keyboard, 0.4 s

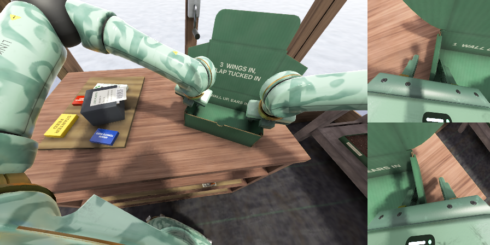R 274 345 273, 32 87 37, 91 -18 -37, 51. L 33 338 372, 2 84 54, 90 22 -38, 50. Base. Camera 373, 0 79 61, 100 0 0

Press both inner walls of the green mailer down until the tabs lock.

R> r12 x1 L> f14 x1
